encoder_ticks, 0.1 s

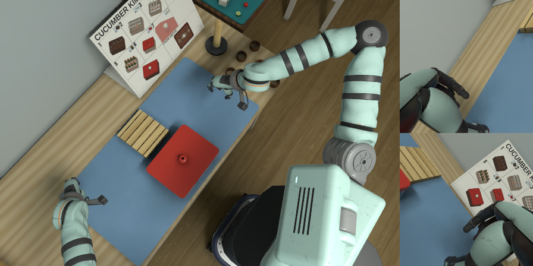R joints 132 86 -124 125 -125 50 -127, 515 -241 161, 1 0 -100, 98 18 1, 28, tips 13 11 104, 13 67 105, 6 37 62. L joints 101 68 -97 79 106 -44 29, 672 280 110, 0 0 -100, -95 30 0, 30, tips 13 -10 104, 12 -69 106, 6 -36 62. Torso joints 169. Base. Camera 300 165 1105, 18 -26 -95, -80 -60 1
3551,3023,642,3471,623,2622,603,28,13,11,104,13,67,105,6,37,62,3194,2825,946,2949,3252,1553,2379,30,13,-10,104,12,-69,106,6,-36,62,169,0,0,2048

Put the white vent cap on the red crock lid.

3551,3023,642,3470,623,2621,602,28,13,10,104,13,67,105,6,37,61,3135,2787,993,2797,3336,1543,2237,30,13,-9,104,13,-69,105,6,-37,62,169,0,0,2048
